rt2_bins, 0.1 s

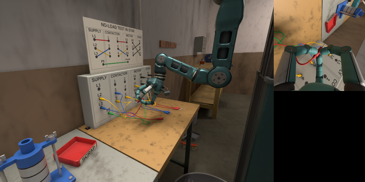R 398 157 154, 46 65 -61, 47 40 79, 10, tips 0 -14 135, 10 6 136, -13 7 136. Base. Camera 47 667 381, 56 -79 -27, -82 -57 -4

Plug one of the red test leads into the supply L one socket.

0 133 132 131 140 140 109 255 128 128 128 128 128 128 128 128 128 128 128 128
